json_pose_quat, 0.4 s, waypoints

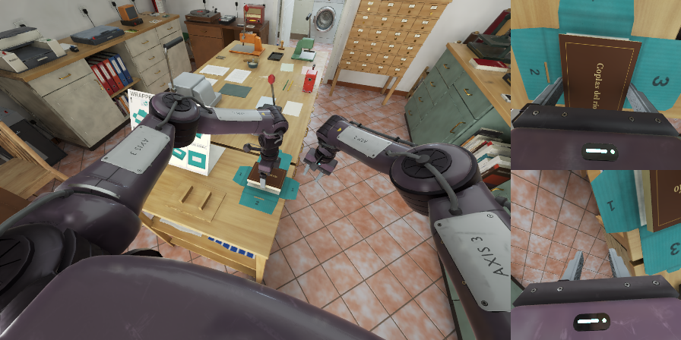R 637 -39 53, 0 11 -99, 26 96 10, 44. L 583 139 42, 0 0 -100, 100 -1 0, 105. Base. Head 20 52. Camera 130 27 669, 58 21 -79, 34 -94 0
{"right": {"position": [0.637, -0.039, 0.053], "rotation": [0.006, -0.132, -0.990, -0.054], "gripper": 0.044}, "left": {"position": [0.583, 0.139, 0.042], "rotation": [0.000, 0.710, 0.704, 0.000], "gripper": 0.105}, "base": [0.000, 0.000, 0.000], "head": [0.351, 0.899]}

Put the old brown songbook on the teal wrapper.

{"right": {"position": [0.637, -0.038, 0.054]}, "left": {"position": [0.582, 0.141, 0.032], "rotation": [0.000, 0.707, 0.707, 0.000], "gripper": 0.095}, "head": [0.349, 0.899]}
